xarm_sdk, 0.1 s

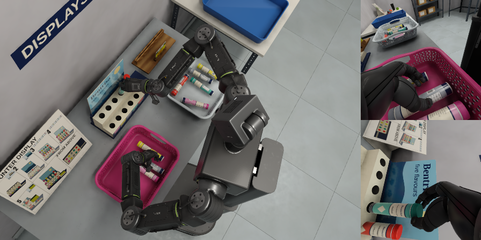R 538 -249 270, 52 -47 -71, 79 58 19, 25, tips 11 20 104, 20 57 105, 5 57 105, -9 36 47, -18 35 42. L 295 17 71, -37 19 -91, 20 97 12, 34, tips 13 -16 104, 20 -63 106, 6 -63 105, -8 -34 55, -18 -33 50. Base. Camera 262 392 1641, -1 -38 -93, -94 -31 14
right.set_servo_cartesian([538.4, -248.9, 270.5, 165.1, 42.5, 116.2])
right.set_gripper_position(258)
right.move_thumb(11.4, 19.8, 104.1)
right.move_index(20.3, 56.7, 105.1)
right.move_middle(4.8, 57.0, 105.3)
right.move_ring(-8.8, 35.7, 46.8)
right.move_little(-18.1, 34.9, 42.5)
left.set_servo_cartesian([294.6, 17.1, 70.7, 172.5, -23.3, 171.4])
left.set_gripper_position(360)
left.move_thumb(13.1, -16.2, 104.4)
left.move_index(20.2, -62.9, 105.8)
left.move_middle(5.9, -62.8, 105.3)
left.move_ring(-8.4, -33.9, 55.1)
left.move_little(-17.9, -32.9, 50.2)
base.move(0.0, 0.0, 0.0)

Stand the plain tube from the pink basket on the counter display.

right.set_servo_cartesian([539.8, -249.8, 265.6, 164.6, 43.0, 116.3])
right.set_gripper_position(105)
right.move_thumb(12.9, 39.7, 98.1)
right.move_index(18.1, 45.6, 102.1)
right.move_middle(5.0, 46.7, 101.0)
right.move_ring(-8.5, 35.5, 46.9)
right.move_little(-17.7, 34.9, 42.5)
left.set_servo_cartesian([292.5, 17.5, 65.0, 172.5, -23.3, 171.4])
left.set_gripper_position(359)
left.move_thumb(13.0, -16.3, 104.4)
left.move_index(20.2, -63.5, 105.7)
left.move_middle(5.9, -62.7, 105.3)
left.move_ring(-8.4, -34.0, 54.7)
left.move_little(-17.5, -32.9, 49.4)
